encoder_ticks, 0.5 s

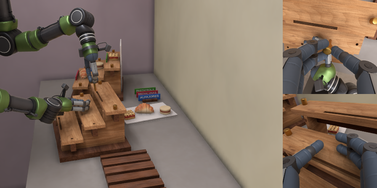R joints -40 -20 81 109 -38 -22, 364 85 157, 79 56 -26, 58 -82 0, 21, tips 0 -20 145, 12 18 147, -12 18 147. L joints -26 -5 120 26 -89 128, 407 25 281, 8 8 -99, 15 -99 -7, 2, tips 0 9 144, 12 -10 146, -12 -10 146. Torso joints 816. Base. Camera 308 -1334 753, 19 91 -37, 98 -21 0
1594,1826,2971,3290,1616,1796,21,0,-20,145,12,18,147,-12,18,147,1753,1987,3411,2349,1040,3502,2,0,9,144,12,-10,146,-12,-10,146,816,0,0,2048

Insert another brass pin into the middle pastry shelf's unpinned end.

1593,1826,2971,3290,1616,1796,20,0,-20,145,12,19,146,-12,18,147,1603,2074,3187,2317,1160,3585,0,0,-10,134,12,5,139,-12,8,138,816,0,0,2048
